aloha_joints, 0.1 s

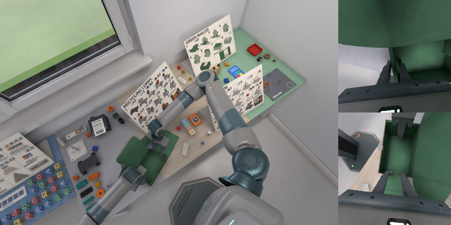R joints 72 47 -102 115 76 -60 -22, 475 -170 86, -7 27 -96, 100 3 -6, 43. L joints 71 18 -108 105 65 -73 96, 469 22 30, 0 0 -100, 3 -100 0, 24. Torso joints 735. Base. Camera 211 -48 1197, 29 -31 -91, -84 -54 -8
[1.233, 0.313, -1.888, 1.838, 1.130, -1.270, 1.676, 0.19, 1.256, 0.827, -1.783, 2.015, 1.332, -1.041, -0.387, 0.34, 0.735, 0.000, 0.000, 0.000]

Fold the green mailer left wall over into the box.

[1.286, 0.324, -1.874, 1.893, 1.174, -1.295, 1.697, 0.19, 1.247, 0.822, -1.788, 2.008, 1.321, -1.037, -0.383, 0.34, 0.735, 0.000, 0.000, 0.000]
